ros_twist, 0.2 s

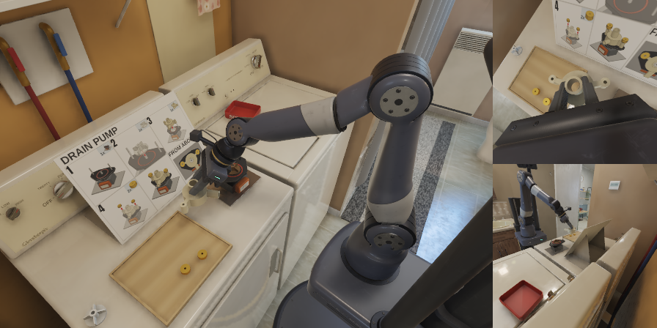R 513 246 160, 42 48 -77, 76 -64 1, 29. Camera 42 553 757, 49 -54 -69, -75 -67 0

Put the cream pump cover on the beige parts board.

twist: {linear: {x: -0.037, y: 0.233, z: -0.137}, angular: {x: 0.03, y: -0.01, z: 0.57}}
gripper: {position: 0.002}
